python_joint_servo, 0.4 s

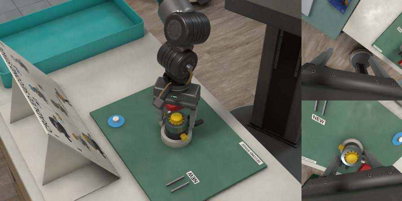R joints 108 2 -113 78 -72 22 147, 574 -57 77, 0 0 -100, 30 -95 0, 75. L joints 138 33 -133 94 -75 37 141, 532 343 239, 0 0 -100, 0 -100 0, 110. Torso joints 624. Camera 1307 438 1024, -56 -44 -70, -59 80 -3
right.servo_j([1.882, 0.039, -1.980, 1.354, -1.254, 0.387, 2.573])
right.gripper.move(0.075)
left.servo_j([2.408, 0.580, -2.327, 1.647, -1.304, 0.653, 2.461])
left.gripper.move(0.110)
torso.move(0.624)

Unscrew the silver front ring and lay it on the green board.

right.servo_j([1.873, 0.038, -1.982, 1.351, -1.249, 0.380, 2.572])
right.gripper.move(0.035)
